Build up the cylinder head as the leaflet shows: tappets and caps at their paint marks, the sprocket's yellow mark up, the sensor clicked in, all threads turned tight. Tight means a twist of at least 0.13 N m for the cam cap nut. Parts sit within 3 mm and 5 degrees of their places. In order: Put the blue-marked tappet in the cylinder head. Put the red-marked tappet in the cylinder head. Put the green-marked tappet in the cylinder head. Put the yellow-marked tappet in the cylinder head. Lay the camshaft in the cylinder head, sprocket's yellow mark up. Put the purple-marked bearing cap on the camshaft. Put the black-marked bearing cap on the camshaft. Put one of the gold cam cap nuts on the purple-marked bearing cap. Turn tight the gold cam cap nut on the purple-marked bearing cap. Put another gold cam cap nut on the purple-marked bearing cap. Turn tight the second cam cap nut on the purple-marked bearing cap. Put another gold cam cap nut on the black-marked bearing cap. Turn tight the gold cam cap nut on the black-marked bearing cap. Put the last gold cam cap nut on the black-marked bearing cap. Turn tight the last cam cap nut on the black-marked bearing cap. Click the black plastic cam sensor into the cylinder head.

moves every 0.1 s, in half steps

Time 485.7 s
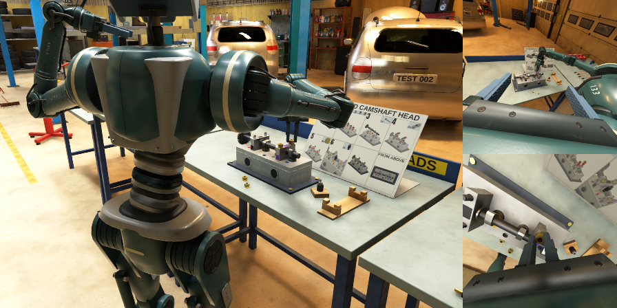C520 R555603556499600500597501476016e570556482 L420506537594531515516500401110e344560531

R499500498497610499500
R499500498497610499500
R497498499500612500500
R497498499500612500500
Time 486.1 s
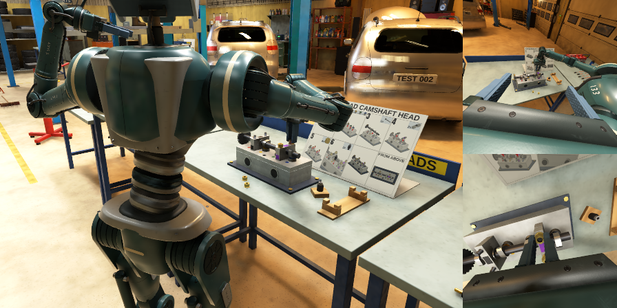C520 R555603556499600500557500418016e569558482 L420506537594531515516500401110e344560531

R497498499500612500500
R497498499498612501500
R498498501498610501500
R498498501499610498500
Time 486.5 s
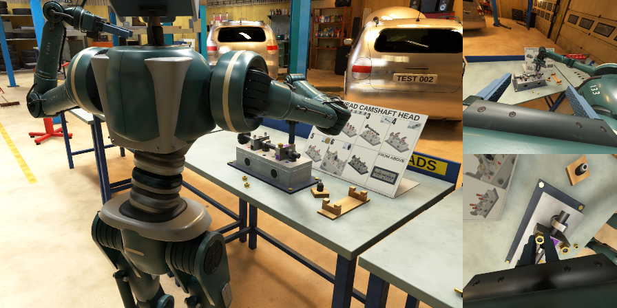C520 R555603556499600499468499405016e568560483 L420506537594531515516500401110e344560531

R498498501500606500500
R498498501500596500500
R498498501500570500510
R498498501500534500509
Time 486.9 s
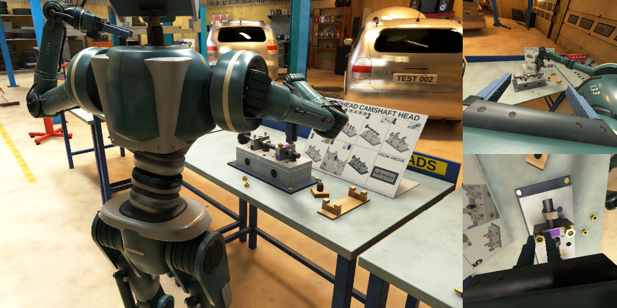C520 R555603556499600499419499441025e567563483 L420506537594531515516500401110e344560531

hold
hold
R500500500500480500500
R500500500500446500500
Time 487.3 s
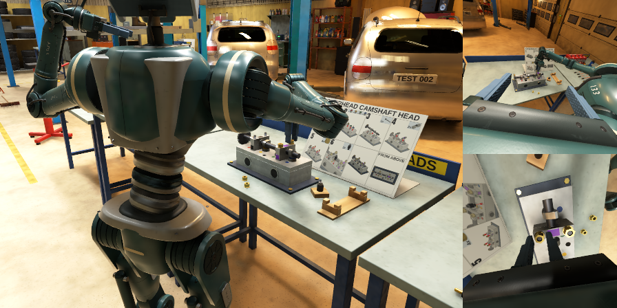C520 R555603556499600499425499433025e567563483 L420506537594531515516500401110e344560531

R500500500500416500500
R500500500500398500500
R500500500501392502500
R502500499501390502500
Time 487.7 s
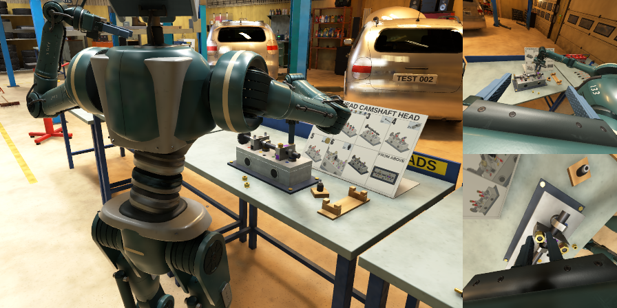C520 R555602556499600499492499400025e568560483 L420506537594531515516500401110e344560531

R502502499500388500500
R500500500500388500500
R500500500500388500500
R500500500500388500500
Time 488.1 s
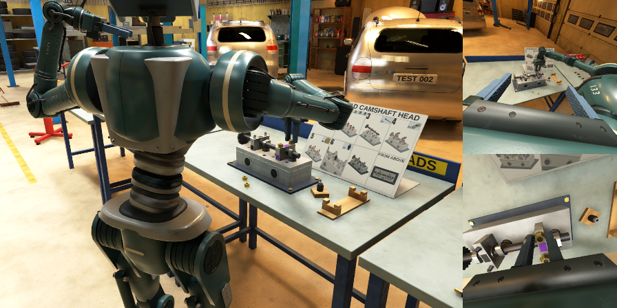C520 R555603556499600499568500427025e569557483 L420506537594531515516500401110e344560531

R500500500501388502500
R500500500501390502500
R500500500501390502500
R500500500500388500500
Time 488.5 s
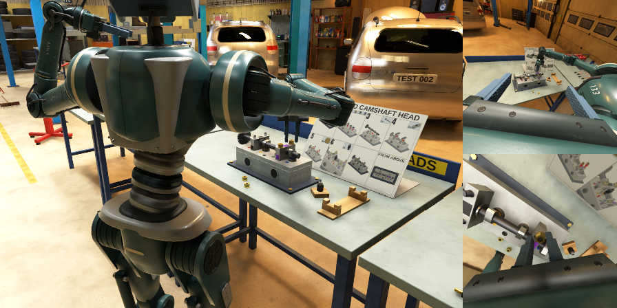C520 R555603556499600499600501501025e570554483 L420506537594531515516500401110e344560531

R500500500500388500500
R500500500501388502500
R500500500501388502500
R499500498501390502500
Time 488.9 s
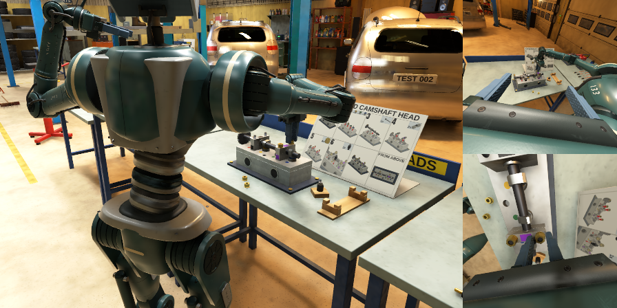C520 R555603556499600499566501575025e571552483 L420506537594531515516500401110e344560531

R499500498501390502500
R500500500503388501500
R501500502503388501500
R502500499500388500500
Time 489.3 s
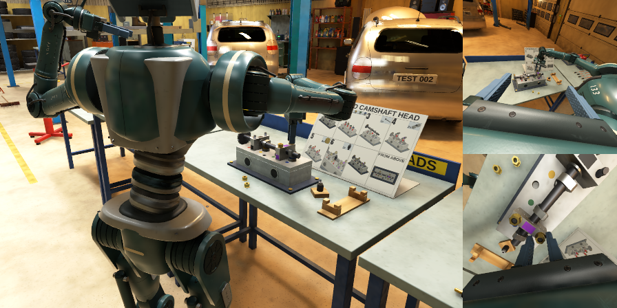C520 R555603556499600500489500599025e572550482 L420506537594531515516500401110e344560531

R502500499500388500500
R500500500500388500500
R500500500500394500500
R498500501501404502500
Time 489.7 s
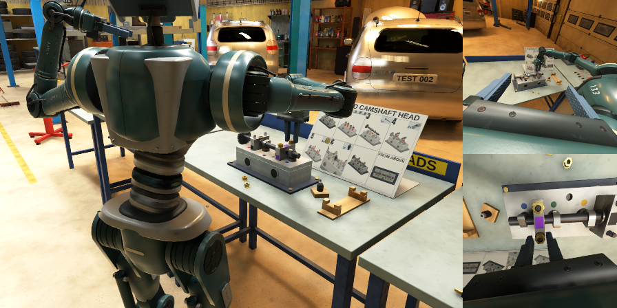C520 R555602556499600499426500568025e572549483 L420506537594531515516500401110e344560531

R500500500501430502500
R502500499500468500500
hold
hold
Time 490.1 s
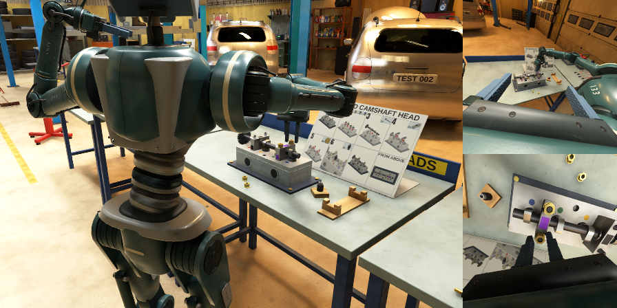C520 R555602556499600499409499541025e572548482 L420506537594531515516500401110e344560531

R498500501500500500484
hold
hold
hold
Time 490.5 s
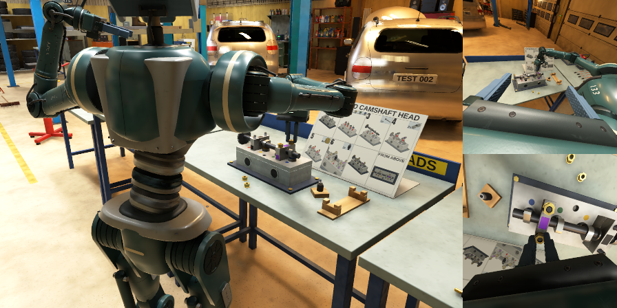C520 R555602556499600499409499541016e572548482 L420506537594531515516500401110e344560531

R500500500500506500500
R500500500500534500500
R500500500500564500500
R500500500499588498500
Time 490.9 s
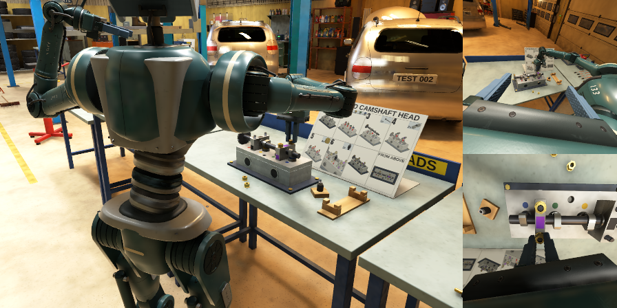C520 R555602556499600499427500568016e572549482 L420506537594531515516500401110e344560531

R500500500499604498500
R500500500500610500500
R500500500500612500500
R500500500500612500500
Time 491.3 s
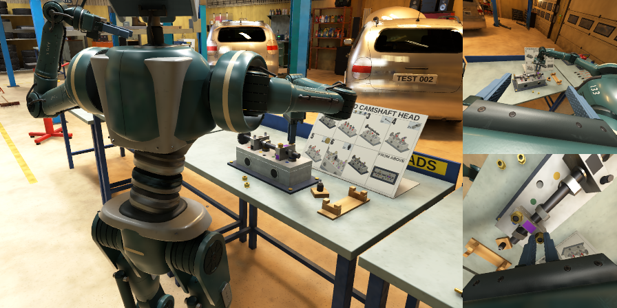C520 R555603556499600500500500600016e572550482 L420506537594531515516500401110e344560531

R500500500497610499500e496514500
R499500498497612499500
R501500497499612498500
R499500498500612500500
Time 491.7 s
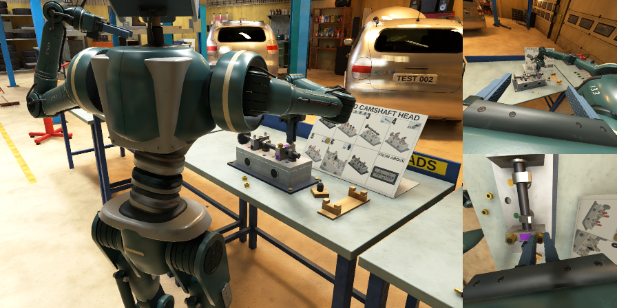C520 R555603556499600500574501567016e571553482 L420506537594531515516500401110e344560531

R499500498500612500500
R499500498497610499500
R499500498497610499500
R499500498498612501500
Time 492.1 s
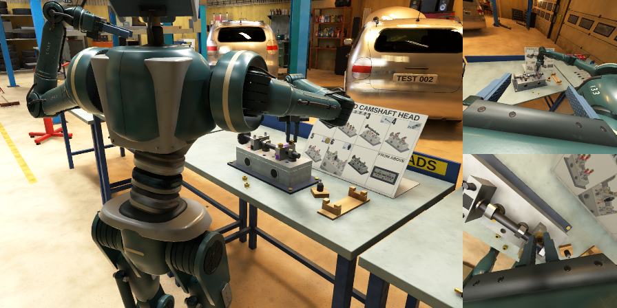C520 R555603556499600499600501490016e570554483 L420506537594531515516500401110e344560531

R499500498500612500500
R499500498499612498500
R499500498497612499500
R497500499498610501500
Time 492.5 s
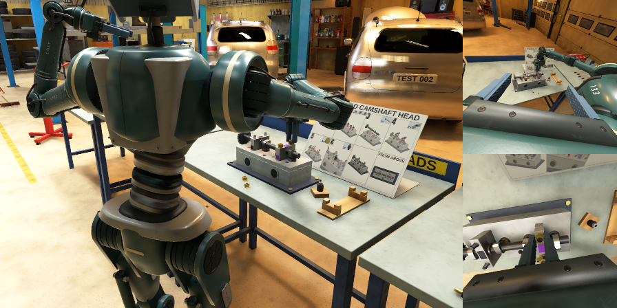C520 R555603556499600499559500420016e570557483 L420506537594531515516500401110e344560531

R497500499500608500500
R497500499500598500500
R497500499500584500500e492518501
R497500499500564500500
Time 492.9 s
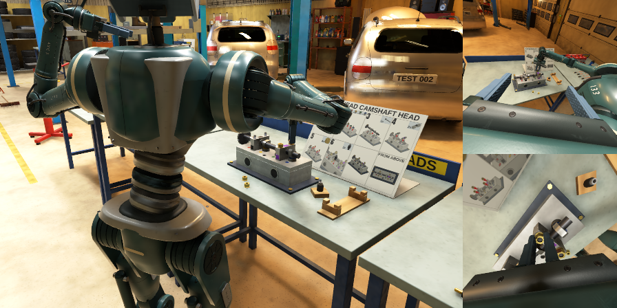C520 R555603556499600500495500400016e569560483 L420506537594531515516500401110e344560531

R498498501500548500500
R498498501500540500500
R498498501500538500500
R498498501500538500500
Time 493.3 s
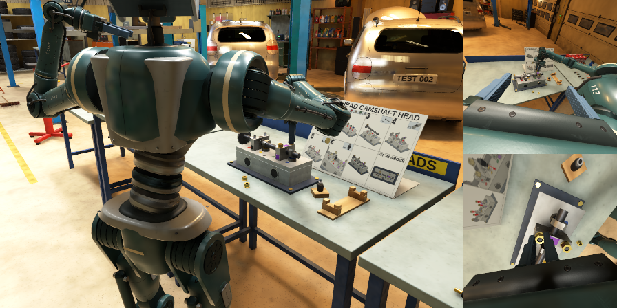C520 R555603556499600500465499406016e568561483 L420506537594531515516500401110e344560531

R498498501500540500500
R498498501500540500500
R498498501500540500500
R498498501500540500500
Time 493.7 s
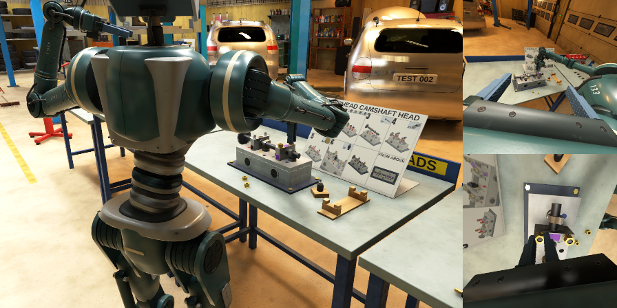C520 R555603556499600499439499420016e567562483 L420506537594531515516500401110e344560531

R500500500500494500500
hold
hold
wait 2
R500500500500498500510
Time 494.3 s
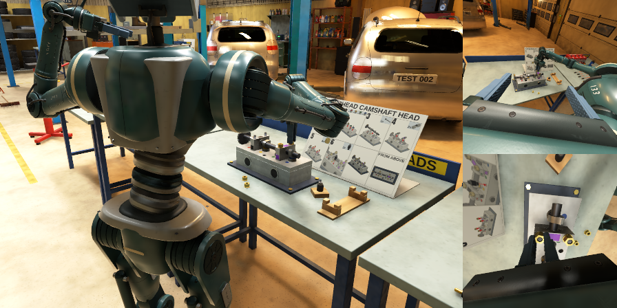C520 R555603556499600499444499417016e567562483 L420506537594531515516500401110e344560531

R500500500500498500507
hold
hold
R499496498500494500512
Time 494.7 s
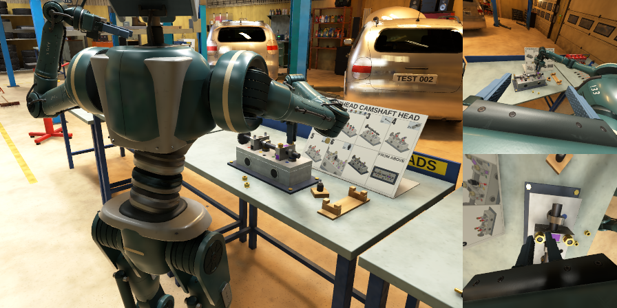C520 R555603556499600499445499417023e567562483 L420506537594531515516500401110e344560531

R497478497500468500500
R488458492500438500500
R456460476500424500500e518468492
R422478458500422500500e522466486
